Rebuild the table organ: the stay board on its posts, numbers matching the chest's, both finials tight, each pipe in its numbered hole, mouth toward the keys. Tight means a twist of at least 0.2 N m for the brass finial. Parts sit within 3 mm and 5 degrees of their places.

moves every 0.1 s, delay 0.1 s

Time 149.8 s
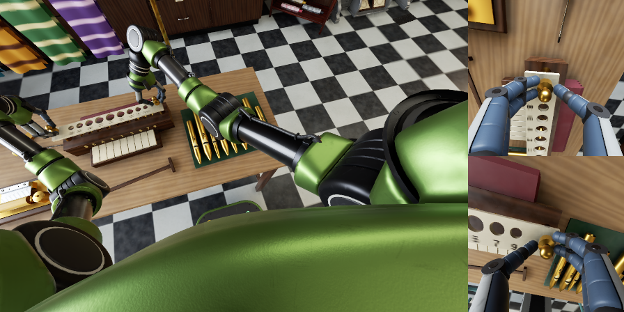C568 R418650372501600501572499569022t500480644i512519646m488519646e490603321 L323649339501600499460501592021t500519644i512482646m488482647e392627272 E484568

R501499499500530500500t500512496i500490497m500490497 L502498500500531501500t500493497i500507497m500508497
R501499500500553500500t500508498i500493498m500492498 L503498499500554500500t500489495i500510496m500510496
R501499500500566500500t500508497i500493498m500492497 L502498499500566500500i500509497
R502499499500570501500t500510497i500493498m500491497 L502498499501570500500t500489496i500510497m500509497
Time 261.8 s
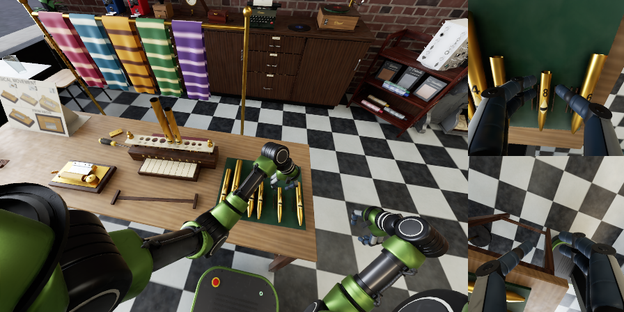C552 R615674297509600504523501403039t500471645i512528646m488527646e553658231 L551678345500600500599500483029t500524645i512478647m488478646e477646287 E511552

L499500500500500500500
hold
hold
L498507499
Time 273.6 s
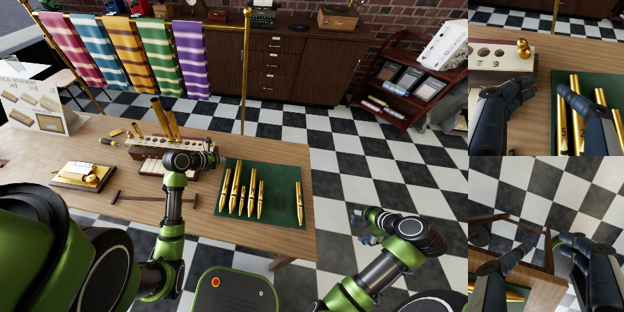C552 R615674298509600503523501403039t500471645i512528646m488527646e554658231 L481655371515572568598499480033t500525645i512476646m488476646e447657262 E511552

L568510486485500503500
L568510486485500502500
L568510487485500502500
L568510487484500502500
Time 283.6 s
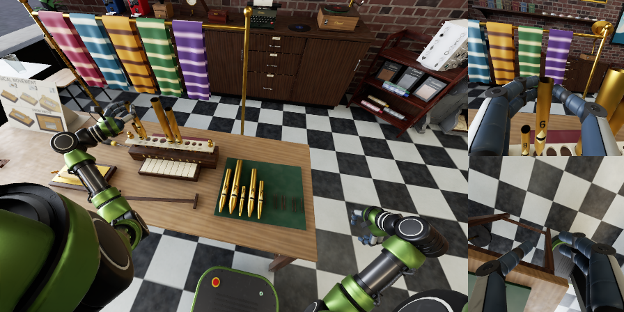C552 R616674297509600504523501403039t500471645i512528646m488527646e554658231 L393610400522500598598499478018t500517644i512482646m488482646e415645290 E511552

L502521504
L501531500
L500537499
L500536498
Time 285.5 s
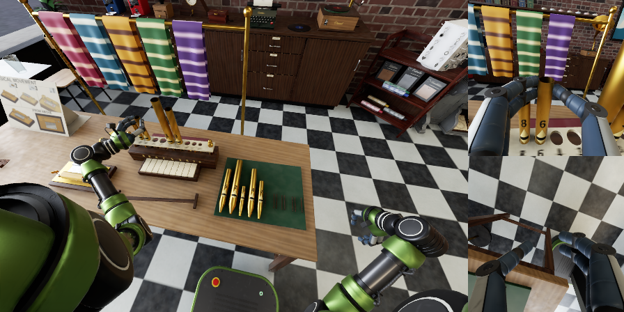C552 R616674298509600504523501403039t500471645i512528646m488527646e554658231 L393630402523500597597500477019t500518645i512482646m488482646e418647287 E511552

L499500497t500503500i500497500m500497500
L499499495i500497500m500497500
L499498493t500503500i500499500
L499498490t500503500i500499500
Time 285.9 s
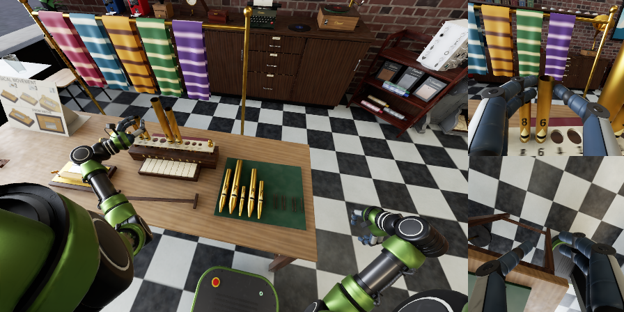C552 R616674297509600503523501403039t500471645i512528646m488527646e554658231 L393630401523500597597500477027t500521645i512478646m488478646e418647286 E511552

L497496482i500499500m500499500
L498495473t500505500i500496500m500497500
L512496468495500501500m500497500
L531500468489500502500m500497500
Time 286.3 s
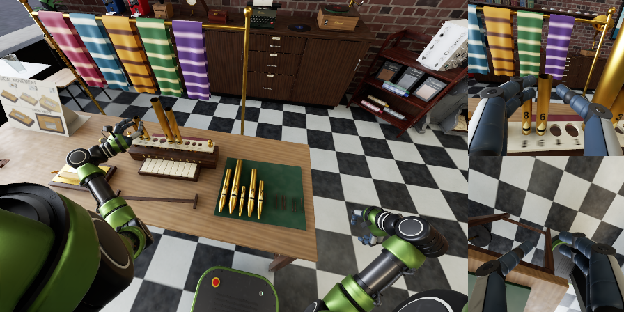C552 R616674297509600503523501403039t500471645i512528646m488527646e554658231 L392629397522500597597500478031t500524645i512476646m488476646e419649284 E511552

L550504475483499503500
L562508482480499504500
L568510487478499504500
L569511489477500504500
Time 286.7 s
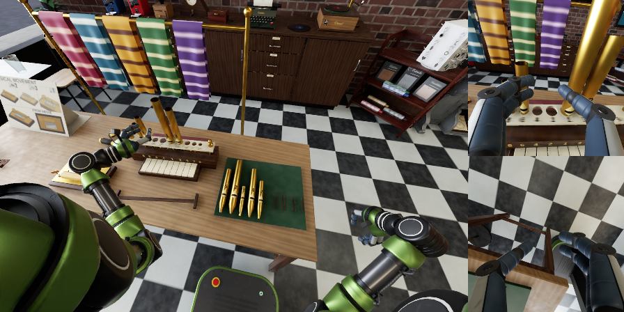C552 R616674298509600503523501403039t500471645i512528646m488527646e554658231 L405631388521517596598500478037t500527645i512474646m488474646e427653276 E511552

L568511490477500504500
L568512490477500504500
L568513490478500504500
L568514490478500504500
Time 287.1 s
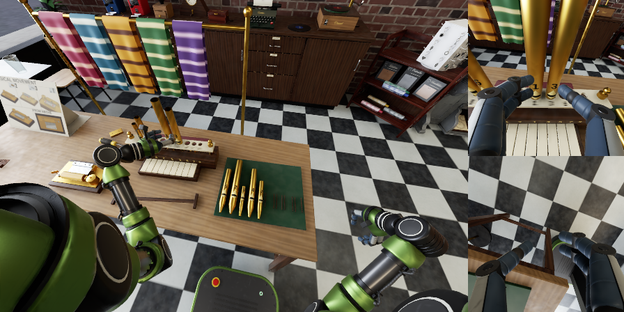C552 R616674298509600503523501403039t500471645i512528646m488527646e554658231 L431636384519546587598499480037t500528645i512474646m488473646e437655273 E511552

L568516490478500504500
L568517491477500504500
L568518491477500504500
L567519491478500504500
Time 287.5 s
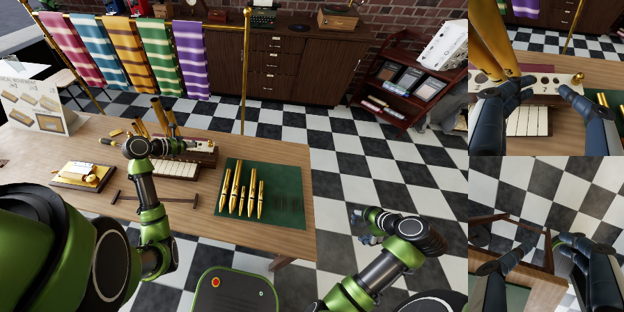C552 R615674298509600503523501403039t500471645i512528646m488527646e554658231 L453643381515567572598499480037t500528645i512474646m488473646e442655276 E511552

L567520491478500504500
L566521491478500504500
L566523491478500504500
L565524492478500504500
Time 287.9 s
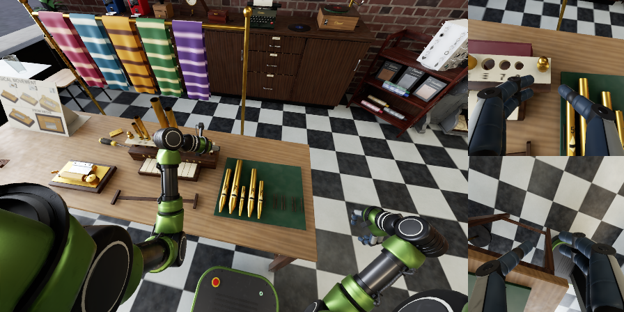C552 R615674298509600503523501403039t500471645i512528646m488527646e554658231 L476650378511584553598499481037t500528645i512474646m488473646e448653282 E511552

L565525492479499504500
L565526492479499503500
L565526492479499503500
L565526492479500503500
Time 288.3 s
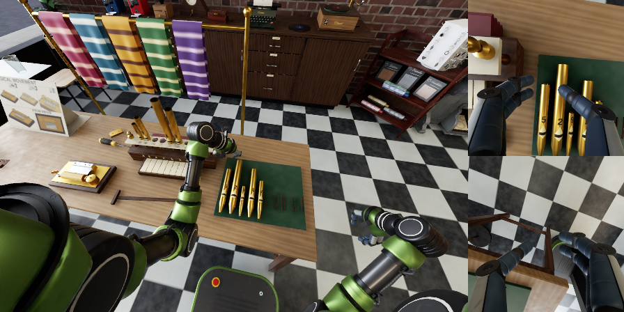C552 R615674297509600503523501403039t500471645i512528646m488527646e554658231 L494658375506594533598500482037t500528645i512474646m488473646e455651288 E511552

L564526492479500504500
L560527492480500503500
L547530494485500502500
L530531495490500501500
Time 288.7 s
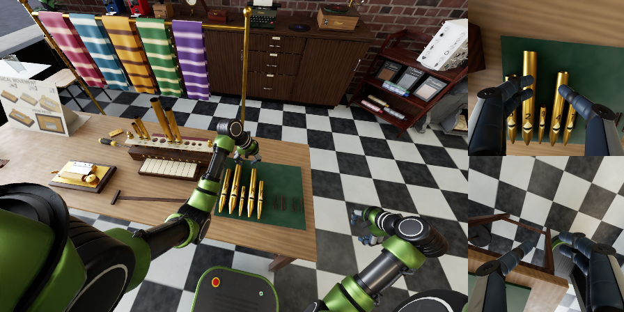C552 R615674297509600503523501403039t500471645i512528646m488527646e554658231 L518669371501600507599500483037t500528645i512474646m488473646e467644298 E511552

L515524497
hold
hold
hold
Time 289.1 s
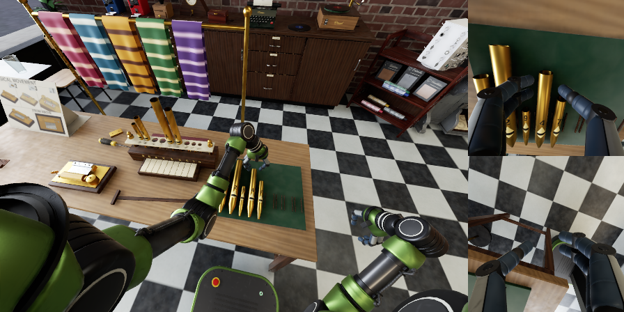C552 R615674297509600504523501403039t500471645i512528646m488527646e554658231 L524676370500600500599500483037t500528645i512474646m488473646e468643299 E511552

hold
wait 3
L497499500
hold
hold
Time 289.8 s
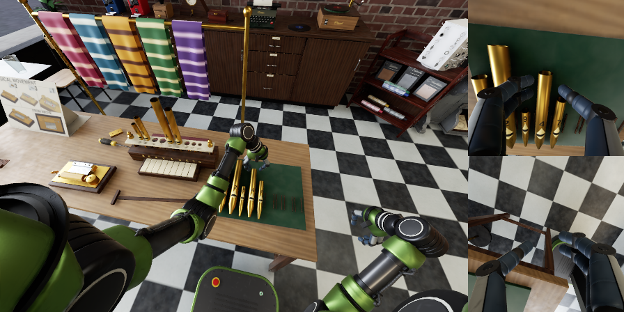C552 R615674297509600504523501403039t500471645i512528646m488527646e554658231 L524676371500600501599500483037t500528645i512474646m488473646e468643299 E511552

hold
hold
L499508498499500500500
L499517497
L499521497
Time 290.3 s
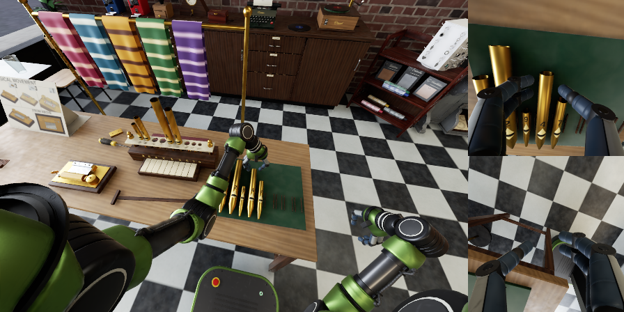C552 R615674297509600504523501403039t500471645i512528646m488527646e554658231 L523677371500600500599500483037t500528645i512474646m488473646e468643299 E511552

L499519498
L499514499
L499509499
L499505499
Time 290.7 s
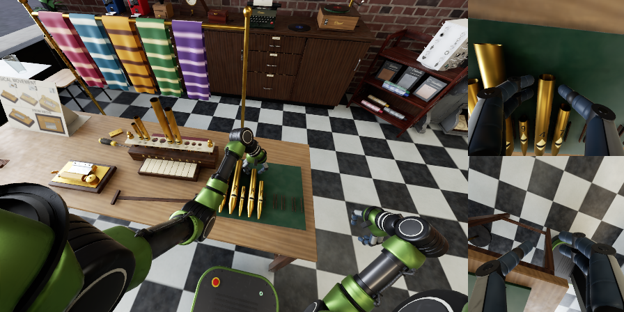C552 R615674297509600504523501403039t500471645i512528646m488527646e554658231 L523684370500600500599500483037t500528645i512474646m488473646e467644297 E511552

hold
hold
Lt500497500i500504500m500504500
Lt500489500i500511500m500512500
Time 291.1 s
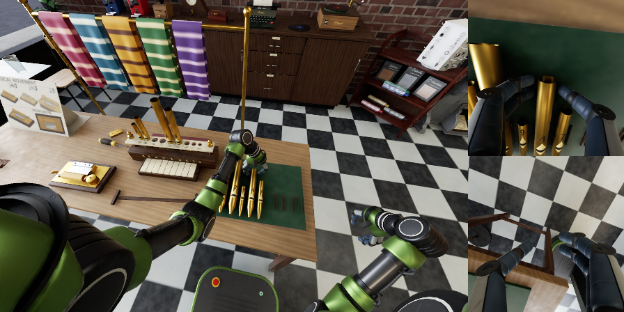C552 R615674297509600504523501403039t500471645i512528646m488527646e554658231 L523685370500600500599500483037t500528645i512474646m488473646e467644297 E511552

Li500511500
Lt500499500i500502500m500502500
Lt500491496i500507497m500507497
Lt500479490i500515493m500515493
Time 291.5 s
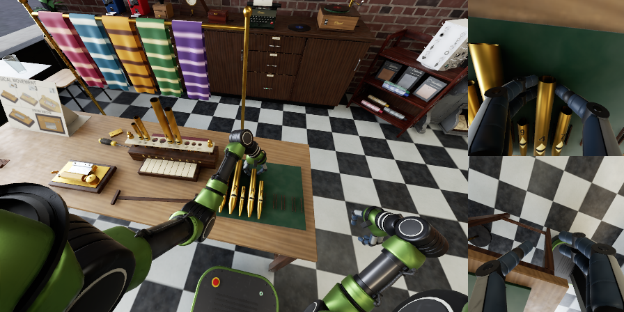C552 R615674297509600504523501403039t500471645i512528646m488527646e554658231 L523685370500600500599500483025t500522646i512480647m488480647e467644297 E511552

Lt500473486i500521491m500521491
hold
Lt500474488i500523491m500523491
Lm500523490
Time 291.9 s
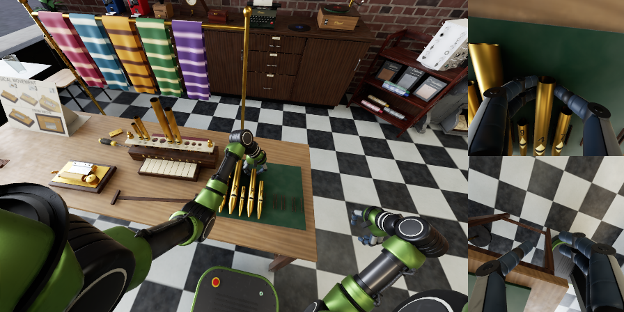C552 R615674297509600504523501403039t500471645i512528646m488527646e554658231 L523685370500600500599500483022t500519643i512481646m488481646e467644297 E511552

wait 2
L494483497501500499500
L486467495502500497500
L471455491505501494500
L459452488507501492500
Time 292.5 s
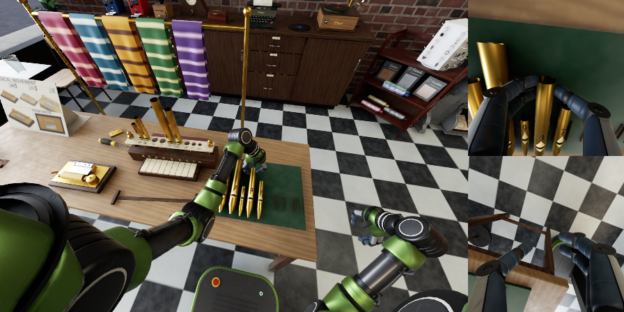C552 R615674297509600503523501403039t500471645i512528646m488527646e553658231 L522680369501600501599499483022t500519643i512481646m488481646e466645296 E511552

L449452488510501490500
L445453489511501489500
L443455492512501489500
L442456494513501489500
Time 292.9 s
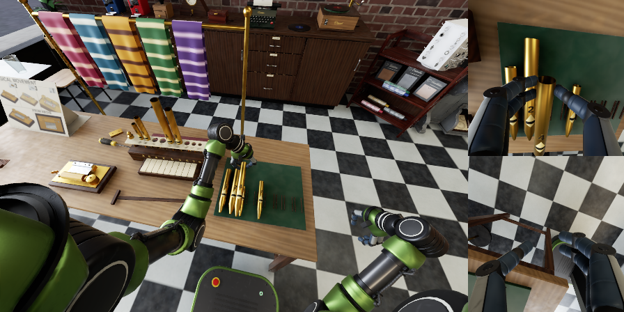C552 R615674297509600504523501403039t500471645i512528646m488527646e554658231 L507665367512599511598490481022t500519643i512481646m488481646e458649290 E511552

L442456496515501489500
L441457498516501490500
L441457500517500490500
L441458502517500491500
